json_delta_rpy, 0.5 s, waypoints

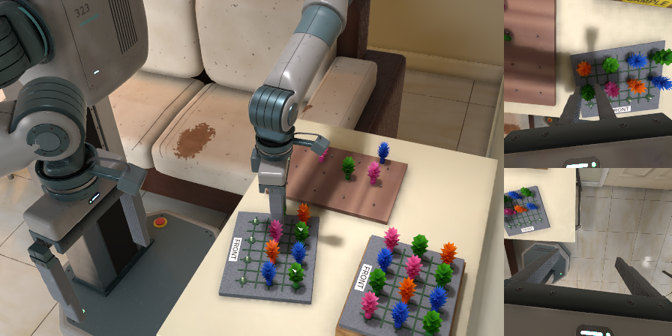R 487 -457 272, 0 0 -100, 0 -100 0, 128. L 539 -71 44, 0 0 -100, 34 -94 0, 29. Base. Camera 923 -758 867, -40 63 -66, 87 48 -7

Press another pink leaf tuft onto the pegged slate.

{"right": {"position": {"x": 0.8, "y": -0.1, "z": 0.3}}, "left": {"position": {"x": -0.7, "y": -0.3, "z": 4.9}, "rotation": {"roll": -0.2, "pitch": 0.0, "yaw": 0.0}, "grip": 0.28}, "base": {"forward": 0.2, "left": -0.2, "turn_left": 0.0}}
